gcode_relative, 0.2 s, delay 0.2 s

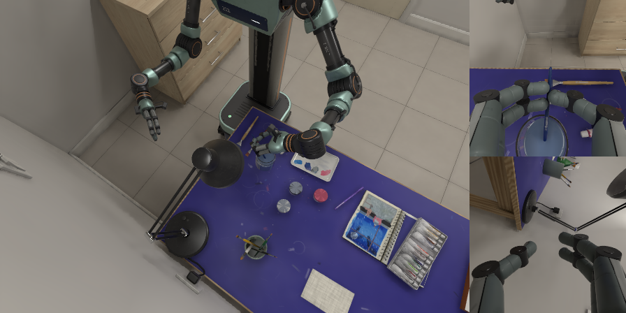R 672 -48 143, 57 81 -12, -21 28 94, 29, tips 0 -23 145, 12 22 147, -12 22 146. L 487 291 134, 9 -79 -60, -99 -3 -11, 0, tips 0 9 130, 12 -6 131, -12 -7 131. Camera 833 489 940, -29 -26 -92, -56 83 -6

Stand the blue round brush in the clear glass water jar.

G4 P0
